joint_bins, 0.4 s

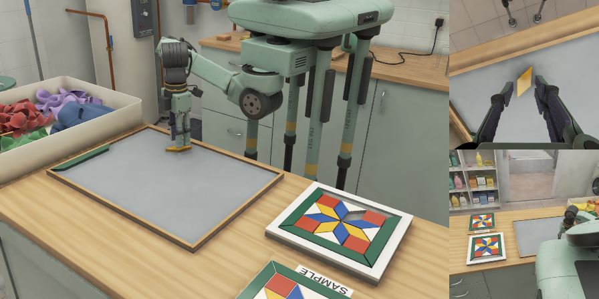R joints 81 104 -62 132 -60 100 -116, 525 -57 51, 0 0 -100, 12 99 0, 41. Torso joints 573. Base. Camera 1187 822 576, -62 -64 -46, -72 69 1

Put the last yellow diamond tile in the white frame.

129 124 121 133 121 124 129 87 128 128 128 128
